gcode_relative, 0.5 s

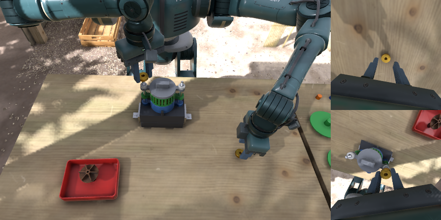R 392 -49 206, 1 0 -100, 56 -83 1, 28. L 536 254 52, -1 0 -100, 99 -15 -1, 42. Base. Camera 822 7 640, -58 1 -81, -1 100 2

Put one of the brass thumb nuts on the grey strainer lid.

T1 G91 G1 X0.0 Y0.5 Z-14.9 A0.0 B0.0 C0.0 S18.3
